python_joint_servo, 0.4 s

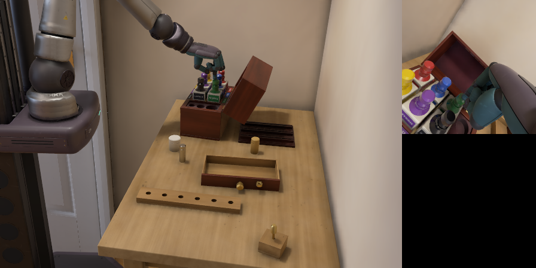R joints -61 18 -25 119 -98 21 125, 502 244 182, 31 2 -95, 95 7 31, 0, tips 21 44 81, 17 47 124, 6 43 74, -10 40 66, -22 39 60. Torso joints 664. Base. Camera 443 -1122 667, 1 89 -45, 100 0 3
arm.servo_j([-1.056, 0.320, -0.437, 2.071, -1.709, 0.372, 2.183])
arm.gripper.move(0.000)
arm.move_thumb(0.021, 0.044, 0.081)
arm.move_index(0.017, 0.047, 0.124)
arm.move_middle(0.006, 0.043, 0.074)
arm.move_ring(-0.010, 0.040, 0.066)
arm.move_little(-0.022, 0.039, 0.060)
torso.move(0.664)
base.move(0.000, 0.000, 0.000)

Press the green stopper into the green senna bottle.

arm.servo_j([-1.067, 0.358, -0.403, 1.974, -1.489, 0.400, 1.978])
arm.move_index(0.017, 0.049, 0.125)
arm.move_middle(0.006, 0.044, 0.074)
arm.move_ring(-0.010, 0.040, 0.067)
